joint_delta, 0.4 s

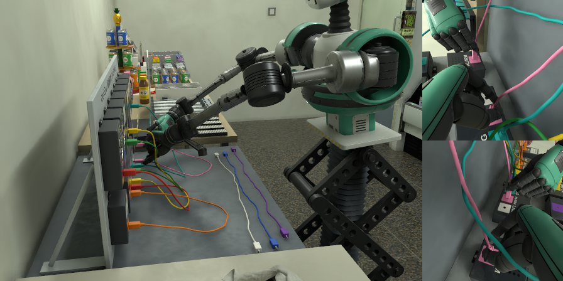R joints 73 61 -97 76 3 22 1, 637 -305 831, 86 -1 -51, 1 100 0, 1, tips 15 34 124, 16 56 126, 6 44 74, -10 41 66, -22 39 59. L joints 93 1 -124 62 21 -10 28, 638 -129 831, 74 -2 -67, 2 100 0, 0, tips 15 -36 125, 16 -58 126, 6 -44 74, -10 -40 66, -21 -39 60. Torso joints 256. Base. Camera 626 1168 1336, -15 -93 -32, -99 16 -1

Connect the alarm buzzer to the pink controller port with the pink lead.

R505489497484497505507499t500506499i501491498m499500500r500500499l500500500 L504488488479513514502500t500490497i501510498m500500499r500500499l500500499 B500500500
